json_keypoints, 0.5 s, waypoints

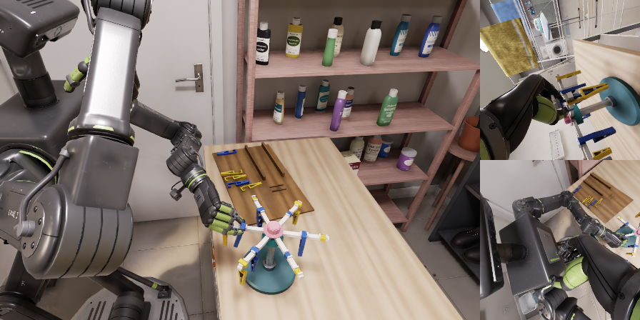R 173 -93 526, -82 1 -57, 42 68 -60, 49, tips 15 15 124, 21 79 125, 4 79 125, -12 80 122, -27 82 110. L 457 -106 180, 88 -14 -46, 15 99 -1, 7, tips 15 -31 124, 15 -62 125, 7 -45 66, -10 -42 59, -21 -41 53. Base. Camera 437 -623 759, 3 81 -59, 100 -2 2
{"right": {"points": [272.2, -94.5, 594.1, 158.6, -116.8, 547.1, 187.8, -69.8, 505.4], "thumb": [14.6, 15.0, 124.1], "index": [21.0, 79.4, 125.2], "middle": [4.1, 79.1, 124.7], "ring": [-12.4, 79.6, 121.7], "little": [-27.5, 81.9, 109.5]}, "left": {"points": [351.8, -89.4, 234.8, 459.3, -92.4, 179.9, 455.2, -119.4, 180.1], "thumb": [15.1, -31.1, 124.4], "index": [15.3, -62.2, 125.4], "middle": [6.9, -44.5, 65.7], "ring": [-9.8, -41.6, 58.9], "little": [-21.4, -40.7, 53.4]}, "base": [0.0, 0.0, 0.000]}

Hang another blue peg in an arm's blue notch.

{"right": {"points": [272.2, -94.4, 594.2, 158.6, -116.8, 547.2, 188.0, -69.6, 505.3], "thumb": [14.6, 14.7, 124.1], "index": [21.0, 79.6, 125.0], "middle": [4.0, 79.2, 124.8], "ring": [-12.5, 79.4, 121.7], "little": [-27.3, 81.8, 109.7]}, "left": {"points": [353.2, -78.5, 228.0, 460.2, -85.1, 173.1, 457.2, -104.9, 173.3], "thumb": [15.5, -36.6, 123.0], "index": [15.8, -56.1, 123.6], "middle": [6.8, -44.8, 65.4], "ring": [-9.9, -41.8, 58.0], "little": [-21.1, -41.1, 53.2]}}
